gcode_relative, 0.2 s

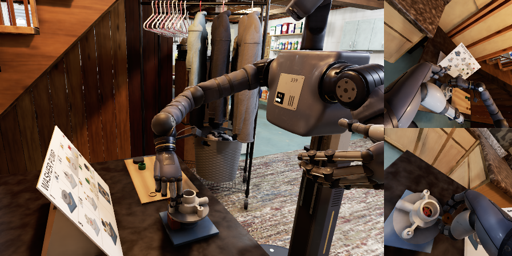R 548 103 874, 0 0 -100, 6 100 0, 29, tips 17 26 124, 24 70 125, 7 70 125, -10 40 66, -21 39 59. L 352 405 1144, 22 -97 -12, -88 -25 41, 96, tips 15 12 123, 21 -106 124, 4 -106 125, -13 -107 122, -28 -104 102. Base. Camera 697 717 1281, -29 -91 -29, -95 30 3

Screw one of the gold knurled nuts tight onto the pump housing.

T1 G91 G1 X1.7 Y-0.2 Z0.0 A0.0 B0.0 C0.0 S30.8
